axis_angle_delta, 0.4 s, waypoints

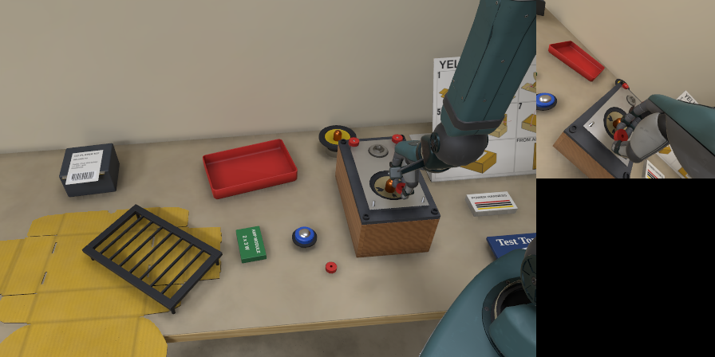R 360 -263 182, 0 0 -100, 73 -68 0, 16, tips 15 30 124, 24 61 125, 6 61 125. Base. Camera 110 386 839, 49 -53 -69, -75 -66 -3

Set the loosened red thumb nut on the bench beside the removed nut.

position: 6.8 15.3 -1.1; rotation: 0.01 -0.01 1.00 24.1; gripper: 0.1; thumb: 0.0 1.0 -0.2; index: -0.1 -0.6 -0.2; middle: 0.0 -0.4 -0.2
base: 0.0 0.0 0.0
